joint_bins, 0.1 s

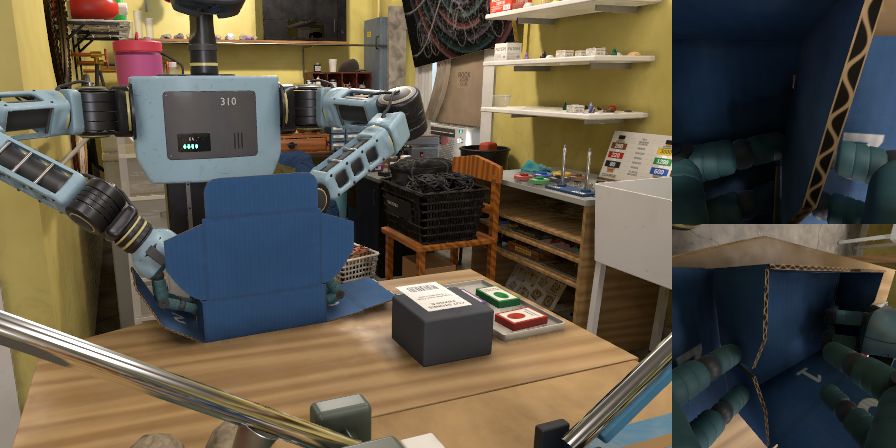R joints 94 55 -118 109 -53 32 112, 438 -78 949, 4 71 -70, -6 70 71, 57, tips 19 -38 124, 19 36 127, -19 36 127, -19 -36 127. L joints 91 30 -116 100 -94 65 162, 439 108 871, 1 1 -100, -3 100 1, 0, tips 18 7 105, 19 -5 105, -19 -5 105, -19 7 105. Torso joints 744. Base. Camera 1385 -194 1290, -91 34 -24, 35 94 -1

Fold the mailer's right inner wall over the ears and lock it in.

128 128 128 128 128 128 128 90 128 130 127 128 125 127 128 125 127 128 131 126 128 128 128 128 128 128 128 0 128 128 128 128 128 128 128 128 128 128 128 128 128 128 128 128
